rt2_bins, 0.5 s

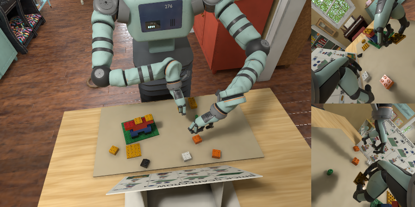R 386 43 881, -6 5 -100, 99 10 -5, 16, tips 14 20 91, 14 60 91, 5 38 54. L 518 99 895, 0 0 -100, -21 98 0, 28, tips 13 -11 90, 13 -67 91, 5 -37 62. Base. Camera 965 -72 1594, -67 0 -75, 9 99 -8

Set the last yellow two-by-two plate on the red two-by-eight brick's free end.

0 142 42 158 135 134 149 252 128 128 128 128 128 128 128 128 128 128 128 128 128 128 128 166 128 128 128 128 128 128 128 128 128 128 128 128
